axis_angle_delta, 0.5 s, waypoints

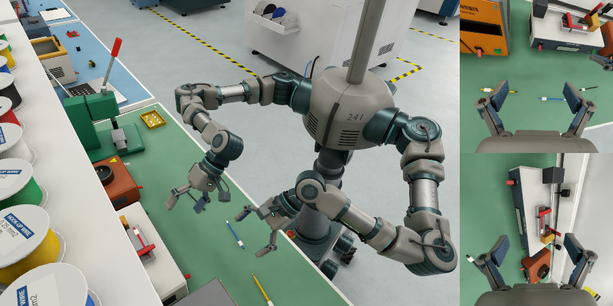R 617 -186 203, 66 -20 -73, 70 -21 69, 96. L 557 -8 168, 56 -41 -72, -36 -90 24, 96. Base. Camera 937 240 871, -58 -47 -67, -63 78 0

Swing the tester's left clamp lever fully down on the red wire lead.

right position: 0.1 -0.1 -0.1; rotation: 0.54 -0.23 0.81 0.3
left position: 0.0 0.0 0.0; rotation: -0.84 -0.01 -0.53 0.7
base: 0.1 0.1 0.0
